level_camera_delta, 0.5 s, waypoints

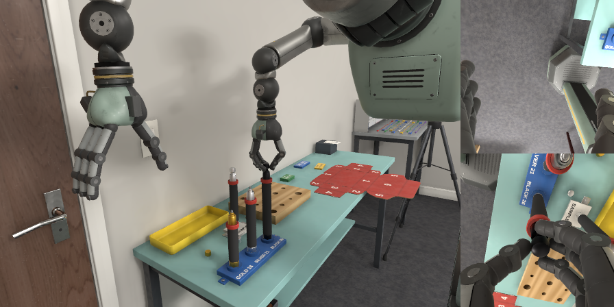R 104 282 899, 0 100 1, -96 0 28, 19, tips 0 -16 144, 23 7 144, 0 21 147, -23 7 144. L -184 157 488, 0 100 0, 62 0 78, 126, tips 0 76 145, 23 -74 147, 0 -74 147, -23 -74 147. Base. Camera 524, -1 26 97, 100 4 0

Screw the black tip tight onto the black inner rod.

R496499501500378499510t500492501i500515502m500501499r500516503 L500500500500500499500 B500500500
